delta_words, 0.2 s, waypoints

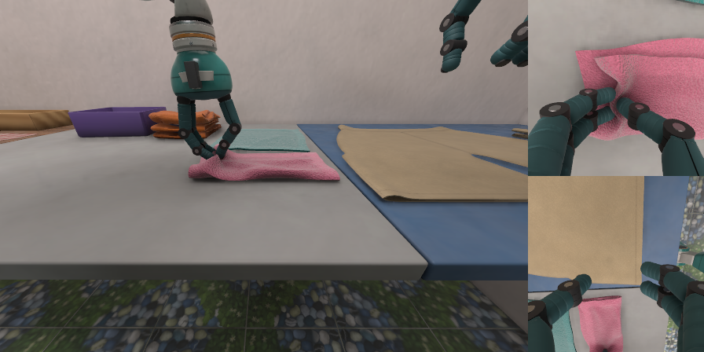R 260 -40 253, 0 100 0, 0 0 -100, 52, tips 0 -35 146, 12 34 147, -12 34 147. L -89 98 307, 6 100 0, 100 -6 1, 0, tips 0 9 144, 12 -8 145, -12 -8 146. Base. Head 0 26. Camera 131, 0 43 90, 100 0 0

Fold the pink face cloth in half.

R right 0t500500500i500501500m500500500 L left 2 up 2 tipaway 0 open 47t500526501i500475501m500475501
